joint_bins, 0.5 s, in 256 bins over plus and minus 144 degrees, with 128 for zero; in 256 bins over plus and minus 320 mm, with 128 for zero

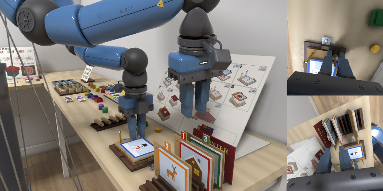R joints 7 40 63 12 -103 -125, 659 -239 172, 1 20 -98, -86 -50 -11, 24. L joints -36 28 60 0 -88 -13, 501 -88 33, 0 0 -100, 75 66 0, 19. Torso joints 794. Base. Camera 632 -674 317, -18 95 -26, 98 18 -2

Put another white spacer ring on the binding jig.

128 128 128 128 128 128 64 130 123 144 128 117 131 51 128 128 128 128
